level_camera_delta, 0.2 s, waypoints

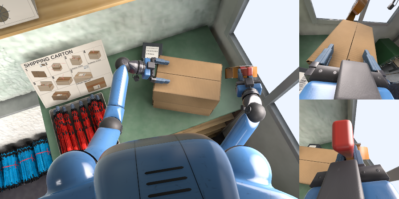R 415 1035 540, 3 31 95, 98 -19 3, 26. L 84 1166 610, 95 32 0, 0 0 -100, 94. Base. Camera 1416, 0 93 37, 100 0 0

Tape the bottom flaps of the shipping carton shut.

R538500506497510527474 L500504500500500501500 B500500500
